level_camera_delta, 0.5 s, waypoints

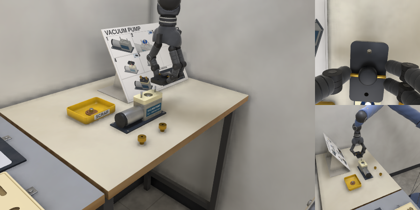R 40 312 940, 0 100 1, 77 1 -64, 49, tips 0 -36 176, 15 36 178, -15 36 177. Base. Camera 444, 2 42 91, 100 -5 0

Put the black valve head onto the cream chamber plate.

R447499429499500500485t500527491i500479495m500479495 B500500500
